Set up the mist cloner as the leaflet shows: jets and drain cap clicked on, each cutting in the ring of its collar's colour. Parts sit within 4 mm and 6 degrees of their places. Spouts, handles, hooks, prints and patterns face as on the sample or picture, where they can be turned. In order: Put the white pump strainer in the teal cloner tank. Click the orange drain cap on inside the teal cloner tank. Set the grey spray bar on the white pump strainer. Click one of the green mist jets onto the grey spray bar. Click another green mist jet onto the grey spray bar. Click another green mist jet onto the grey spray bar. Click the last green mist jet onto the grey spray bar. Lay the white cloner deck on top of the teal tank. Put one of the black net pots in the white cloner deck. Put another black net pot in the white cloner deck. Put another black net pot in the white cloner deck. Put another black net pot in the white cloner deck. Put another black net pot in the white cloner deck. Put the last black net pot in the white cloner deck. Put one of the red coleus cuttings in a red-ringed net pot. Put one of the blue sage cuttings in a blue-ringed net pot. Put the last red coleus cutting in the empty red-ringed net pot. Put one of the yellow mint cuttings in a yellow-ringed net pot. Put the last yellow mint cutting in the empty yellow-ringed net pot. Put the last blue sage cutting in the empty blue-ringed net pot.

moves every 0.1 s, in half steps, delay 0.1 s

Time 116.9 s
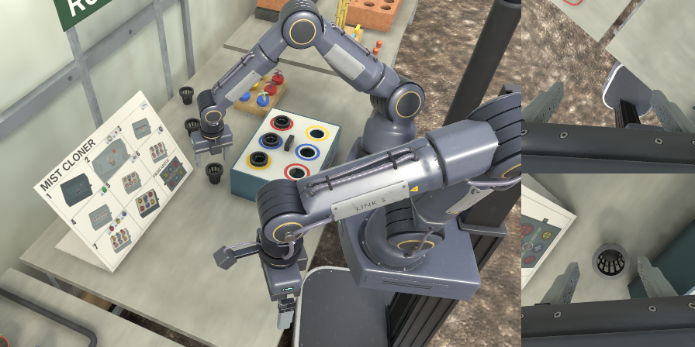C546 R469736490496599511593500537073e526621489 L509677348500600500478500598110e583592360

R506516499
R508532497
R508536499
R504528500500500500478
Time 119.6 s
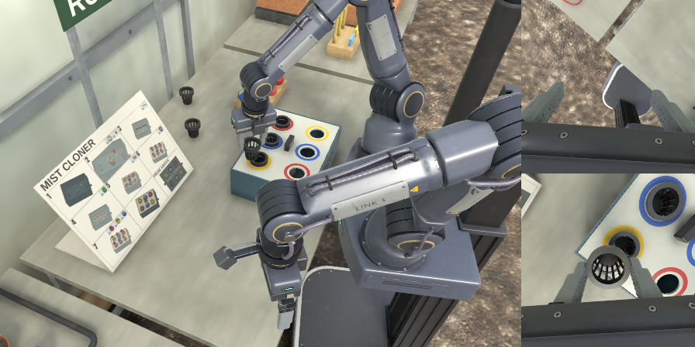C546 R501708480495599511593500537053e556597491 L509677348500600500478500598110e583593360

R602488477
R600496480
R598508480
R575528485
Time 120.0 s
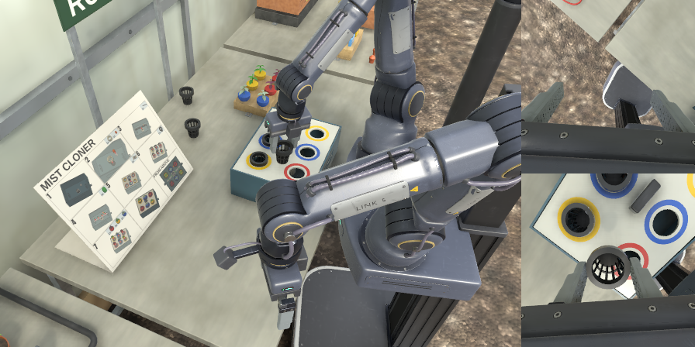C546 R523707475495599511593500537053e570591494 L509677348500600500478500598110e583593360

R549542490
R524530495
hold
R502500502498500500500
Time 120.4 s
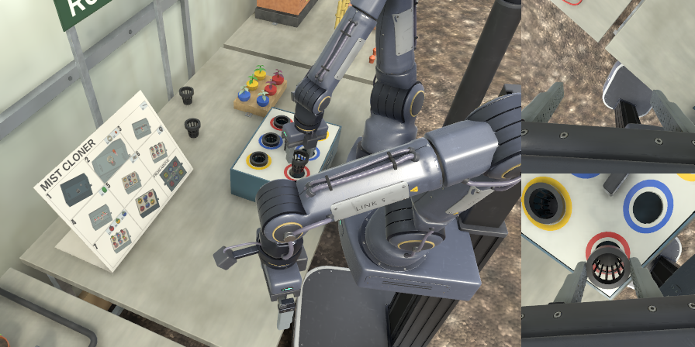C546 R532713473496599512593500537053e571590491 L509677348500600500478500598110e583593360

hold
hold
R500520500
R500542502
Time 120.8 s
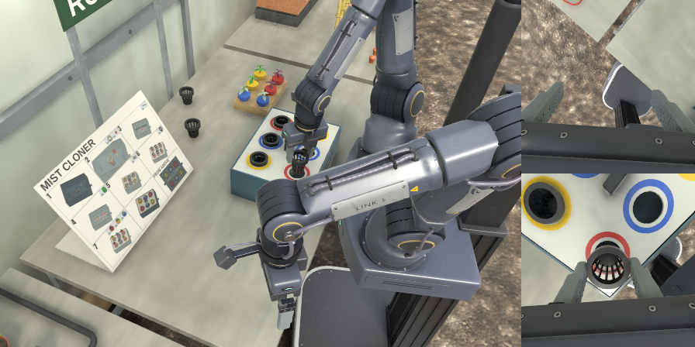C546 R532714473495599511593500537053e571590491 L509677348500600500478500598110e583593360

R500550502
R502546502
R502538502
R502528502500500500514
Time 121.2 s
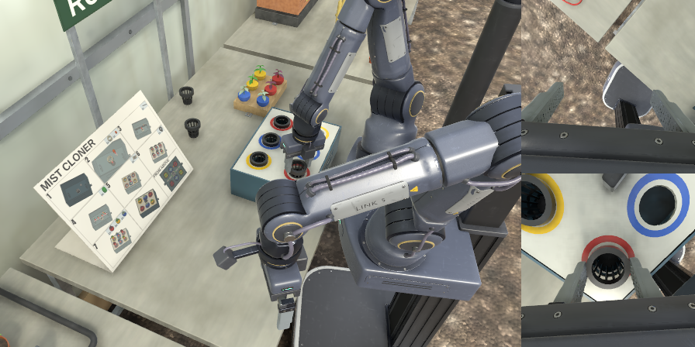C546 R532724473496599511593500537053e563594483 L509677348500600500478500598110e583593360

R502514500
hold
hold
hold
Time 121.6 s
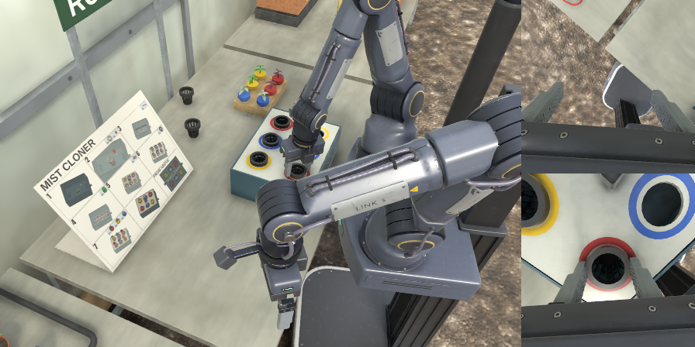C546 R532727473496599511593500537058e559596480 L509677348500600500478500598110e583592360

hold
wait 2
R498462504
R491430511500500500506
R468432532
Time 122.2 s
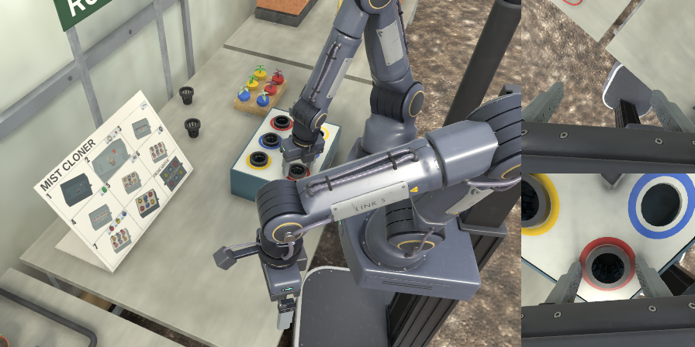C546 R531724473496599511593500537067e561594482 L509677348500600500478500598110e583593360

R440456554
R423480566
R418500570
R418512570e447524525
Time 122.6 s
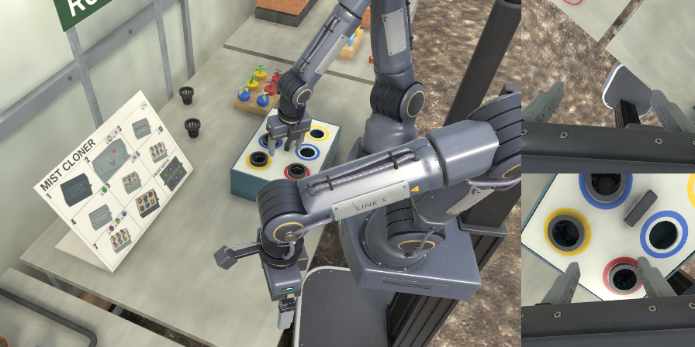C546 R522714481496599511593500537072e565593494 L510677348500600500478500598110e583593360

R418514570e445528527
R420514572
R418514572
R418516570
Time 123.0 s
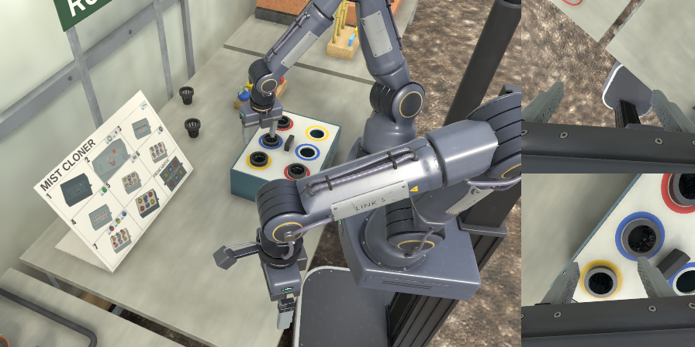C546 R504716496497599511593499537073e554598500 L509677348500600500478500598110e583593360

R418516570
R418514570
R418514570
R418514570
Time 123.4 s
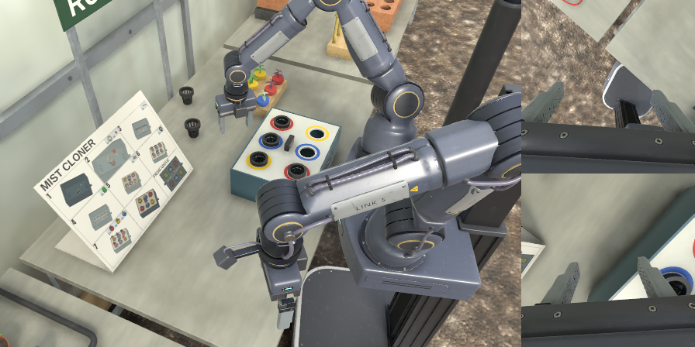C546 R484720513497599511593499537073e542607505 L509677348500600500478500598110e583593360

R418514570
R418514570
R418516570
R420522568
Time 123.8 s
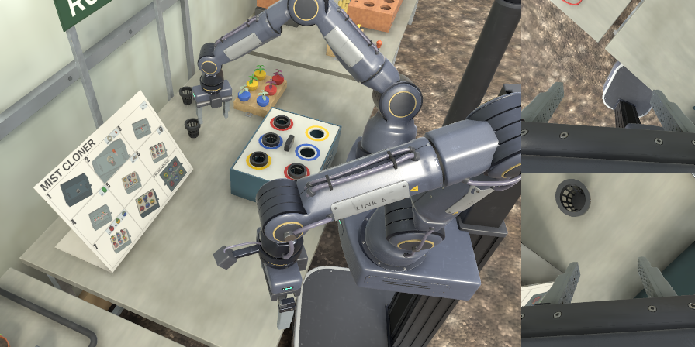C546 R468723526497599511593499537073e531621512 L509677348500600500478500598110e583593360

R425530564
R444546549500500504500
R463552531
R482536514
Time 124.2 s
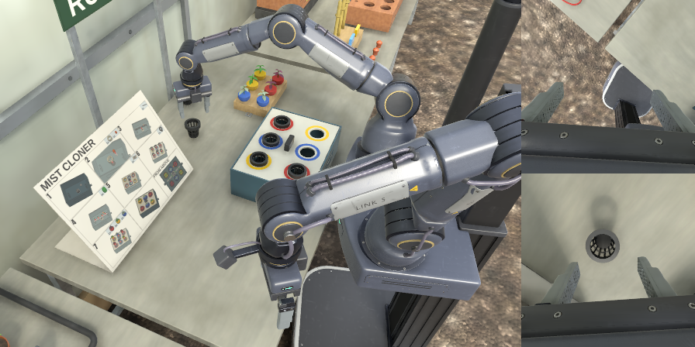C546 R450731541496599510593499537073e521640517 L509677348500600500478500598110e583593360

hold
hold
hold
hold
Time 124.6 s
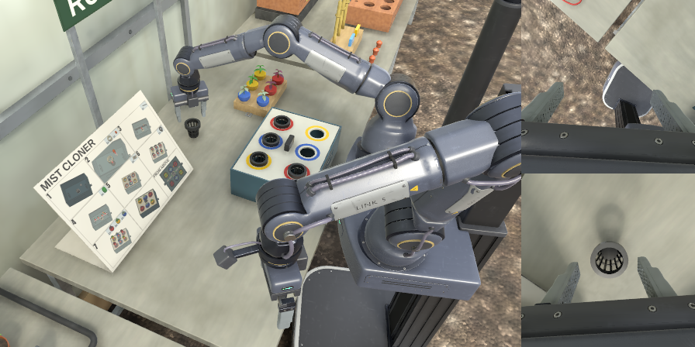C546 R448736543495599511593500537073e519645517 L509677348500600500478500598110e583593360

hold
R502514500
R502530502
R504536501
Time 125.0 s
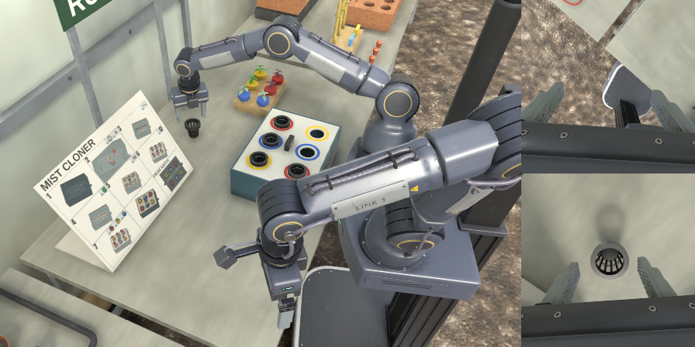C546 R448738543495599511593500537073e519646517 L509677348500600500478500598110e583593360

R502530500500500500478
R502518500
hold
hold
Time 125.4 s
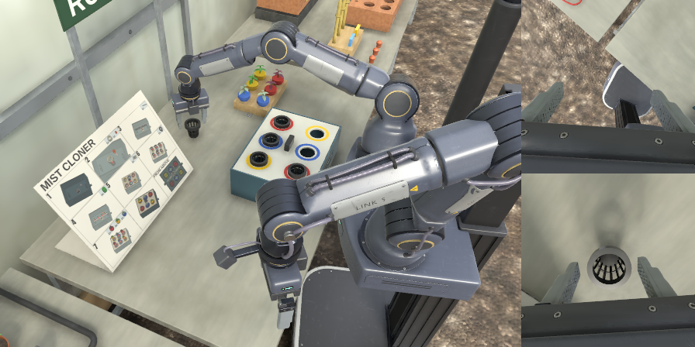C546 R448743543495599511593500537073e518650518 L509677348500600500478500598110e583593360

hold
hold
R502500500
R502500500500500500496
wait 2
R509464495500506500500
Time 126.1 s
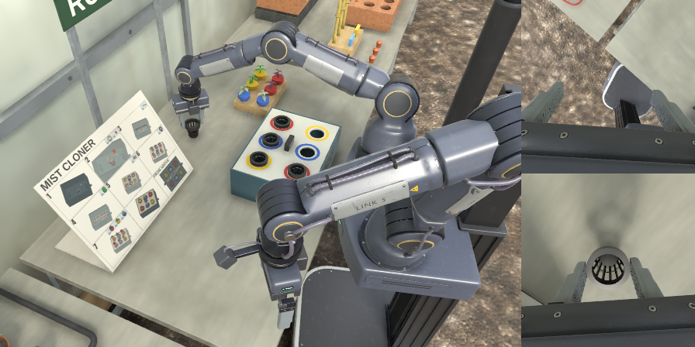C546 R448744543495599511593500537053e518650518 L509677348500600500478500598110e583593360

R519424492500512500500
R531400490500518500500
R543396489500524500500
R556404483500528500500
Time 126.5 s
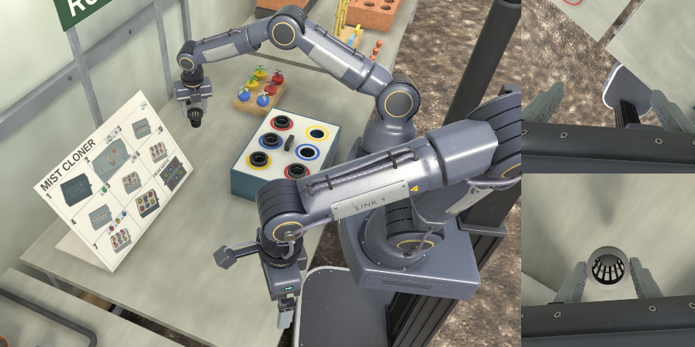C546 R452728542496599511596501527053e522638516 L509677348500600500478500598110e583593360

R572416479500530498500e557408489
R590436477500528498500
R604456475500528498500
R610476474500528498500
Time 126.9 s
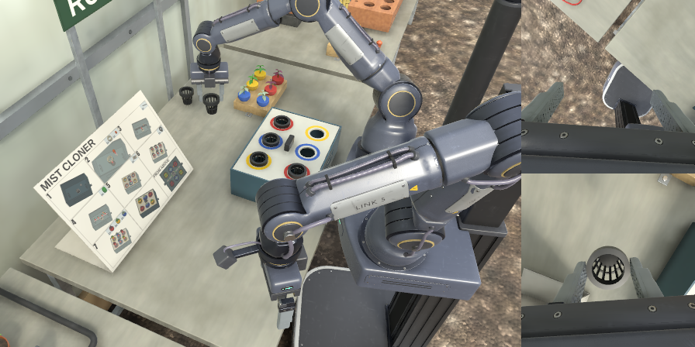C546 R469712537499599512600501506053e534617513 L509677348500600500478500598110e583592360

R613486472500526500500
R612490474500524500500
R614492474500526498500
R614492474500526498500
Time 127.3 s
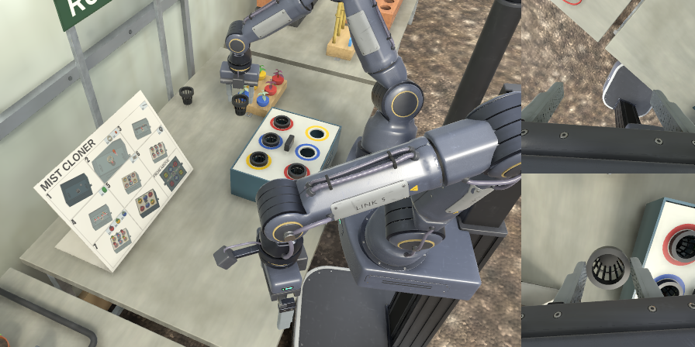C546 R492709531501599512599501487053e550603510 L509677348500600500478500598110e583592360

R613492472500526500500
R613490472500526500500
R612490474500524498500
R612492474500524498500
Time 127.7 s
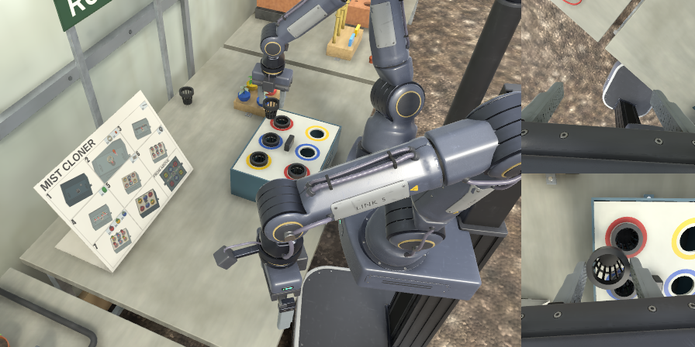C546 R514707526503599512595501470053e567594509 L509677348500600500478500598110e583592360

R613494472500526498500
R613498472498528498500
R608508475500528500500
R582530482500526500500
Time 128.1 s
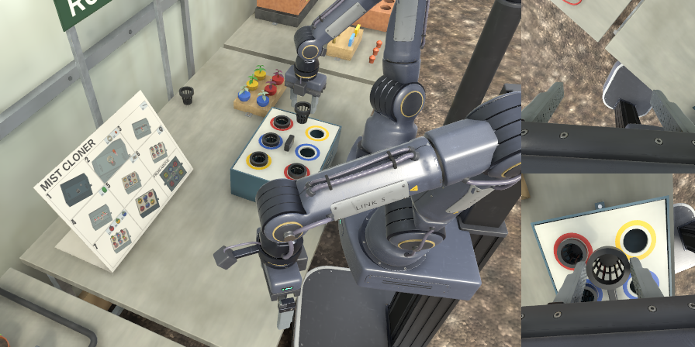C546 R540707519506599510587500450053e588591513 L509677348500600500478500598110e583592360

R557544487500524498500
R527532493500514498500
hold
hold
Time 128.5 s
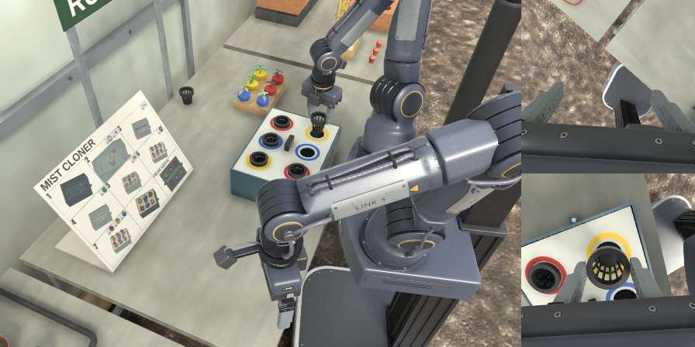C546 R551713517507599510579500439053e592591515 L509677348500600500478500598110e583592360

hold
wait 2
R500500502
hold
hold
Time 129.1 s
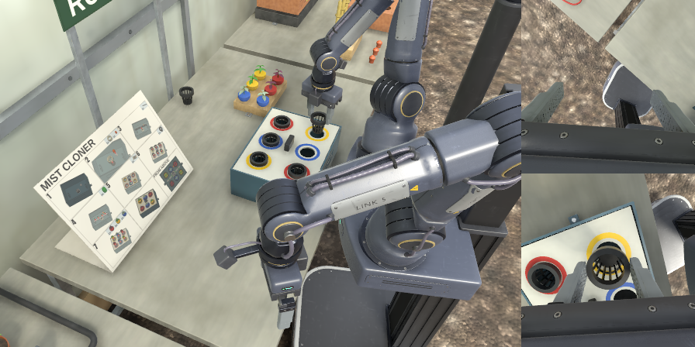C546 R551713517507599510579500439053e591591515 L509677348500600500478500598110e583592360

hold
R502520500
R502540500
R502548500
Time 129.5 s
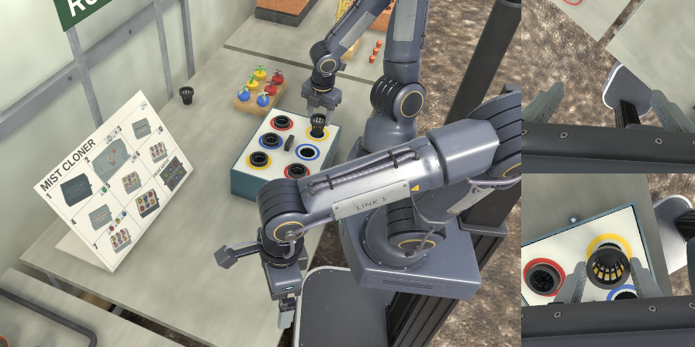C546 R551716517507599510579500439053e589591514 L510677348500600500478500598110e583592360

R502546500
R500538502
R500528502500500502514
R502514500
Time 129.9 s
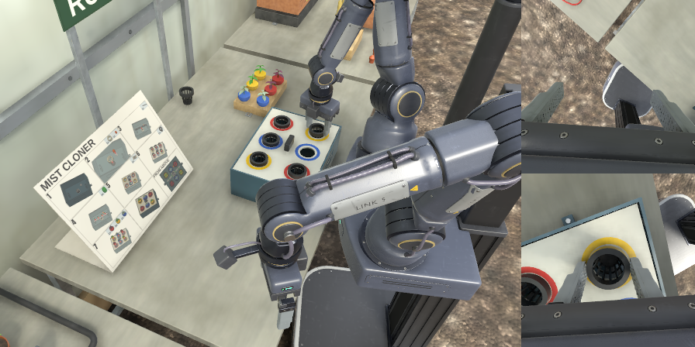C546 R550726517507599510579500439053e572593509 L509677348500600500478500598110e583592360

R504504500
R502500500
hold
hold
R498464502502494500500e562488515
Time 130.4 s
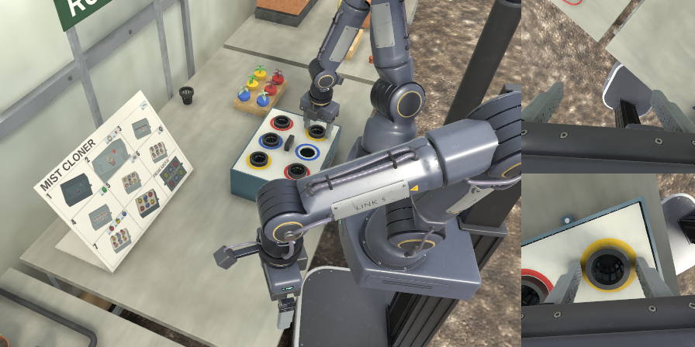C546 R551727517507599510579501439067e568594509 L509677348500600500478500598110e583592360

R493434507504486501506
R474434521508476501500
R452456536512468501500
R427480549514464500500
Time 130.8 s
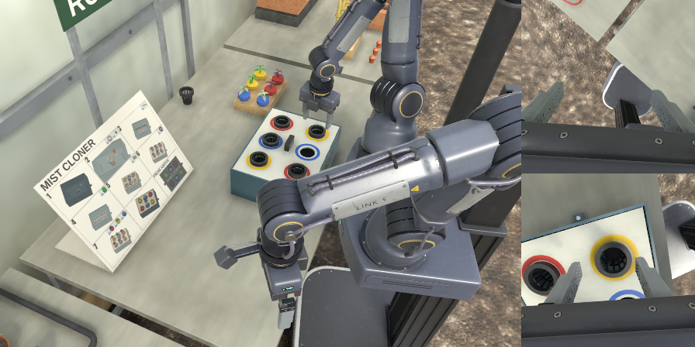C546 R549718518505599512583502444067e584591512 L510677348500600500478500598110e583592360

R418500556512464501500
R413512561512466501500
R407516564512466503500
R407518564512466503500
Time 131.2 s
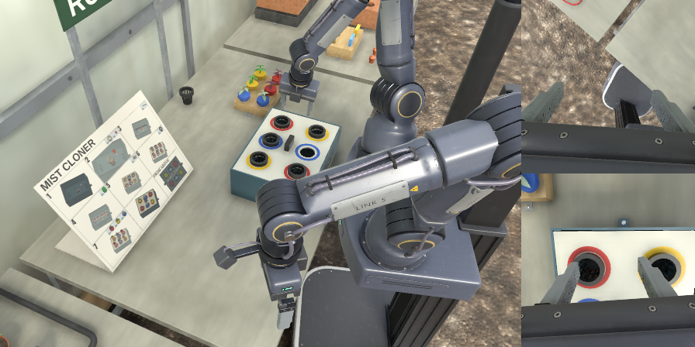C546 R531716531500597523596507471073e573593510 L509677348500600500478500598110e583592360

R409518562510468503500
R411518561510468503500
R409516562512468503500
R409516560512468503500
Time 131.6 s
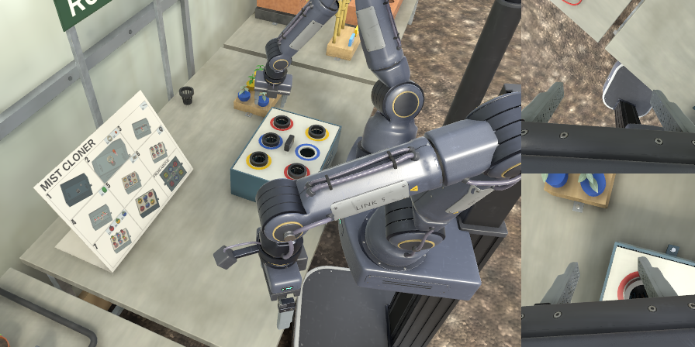C546 R510720544493595530600509497073e556600511 L509677348500600500478500598110e583592360

R407518562513466504500
R409518562510466503500
R407516562512466503500
R409516560512468503500
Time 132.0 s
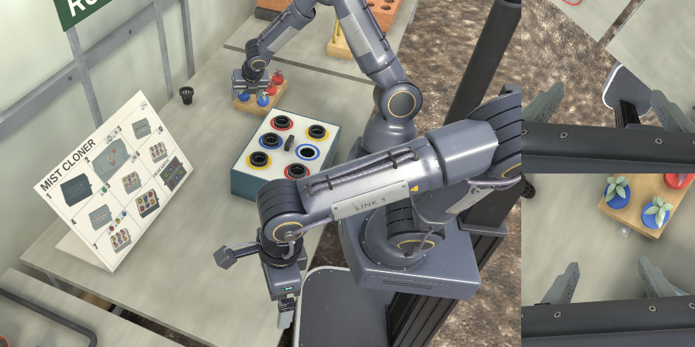C546 R490724557483592535597509522073e545609517 L509677348500600500478500598110e583592360

R409516560512468503500
R411516559510468503500
R409514560511466505500e479568555
R407514560513466505500e479576555
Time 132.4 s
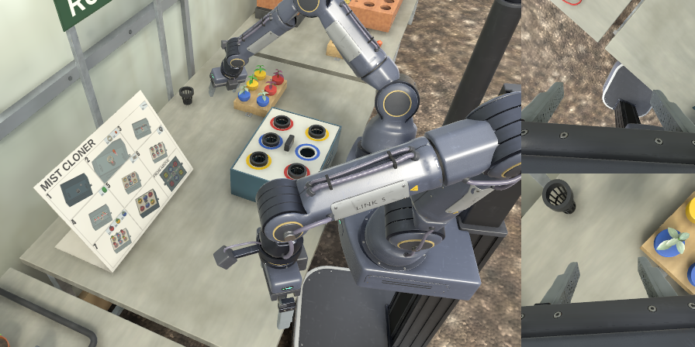C546 R470728570474589538589507545073e537621526 L509677348500600500478500598110e583592360

R407516560512466503500
R406516558512466503500
R406516558512466503500
R417512550510470503500
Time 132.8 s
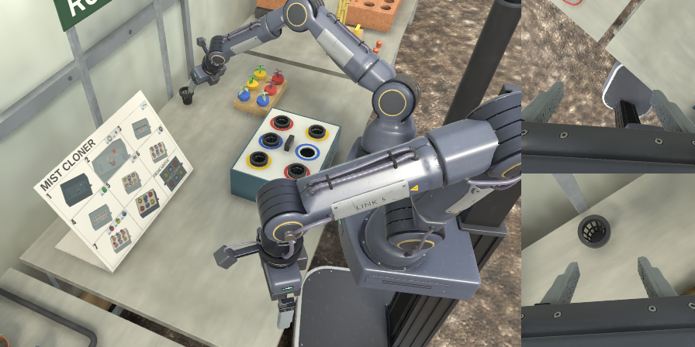C546 R452732581464586537577504564073e533640537 L509677348500600500478500598110e583592360

R435510542508476503500
R465504524
R489500507502496502500
hold
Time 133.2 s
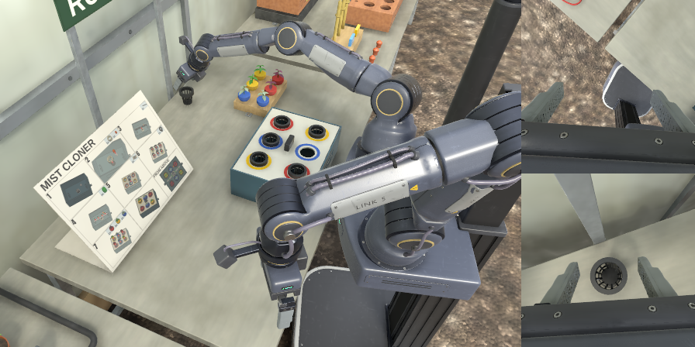C546 R435735592456583535562500578073e528660540 L509677348500600500478500598110e583592360

hold
hold
hold
R502496498
R503496496
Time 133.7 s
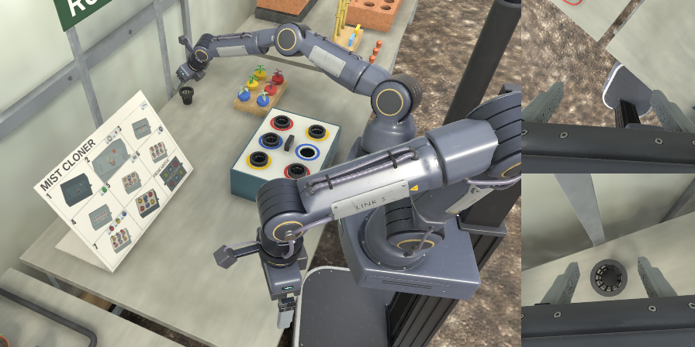C546 R435735592456583535562500579073e528660540 L509677348500600500478500598110e583592360

hold
hold
hold
R507514495
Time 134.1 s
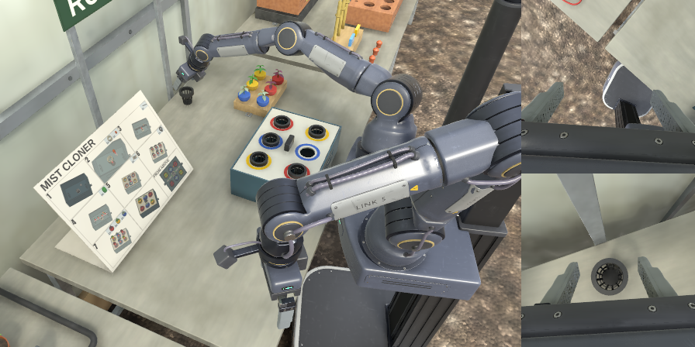C546 R435735591456583535562500579073e529659540 L509677348500600500478500598110e583592360

R513530490
R511534491
R505528495500500500477
R504518498
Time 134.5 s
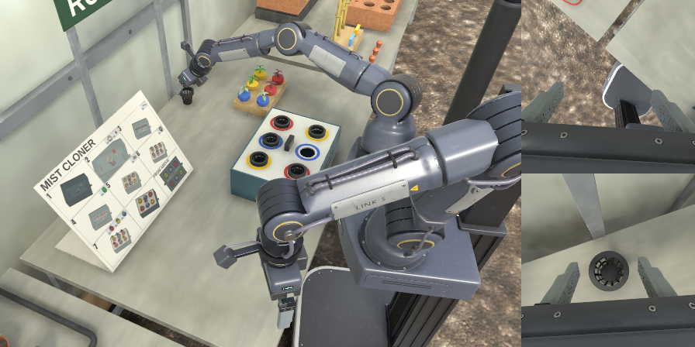C546 R437739590456583535562500579073e529660540 L509677348500600500478500598110e583592360

R502506500
hold
hold
hold
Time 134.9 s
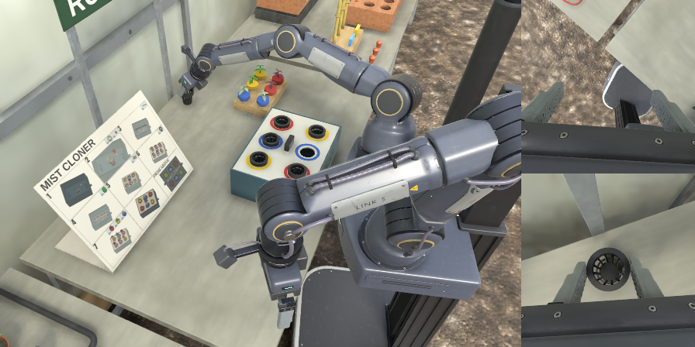C546 R437743590456583535562500579054e528662540 L509677348500600500478500598110e583592360

R505470493500490502500
R510442487500480502496
R527436473500472500500
R543450456500466498500
